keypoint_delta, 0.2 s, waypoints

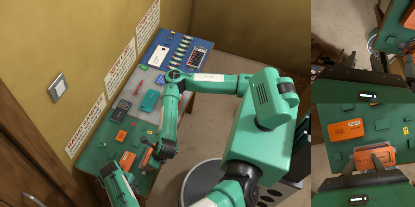R -23 1189 493, -33 94 14, 39 0 92, 56. L -92 1160 318, 33 92 -18, 39 4 92, 46. Base. Camera 1240, 0 82 57, 100 0 0

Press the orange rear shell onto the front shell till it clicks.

R500500501505500508497500490 L500500500 B500500500
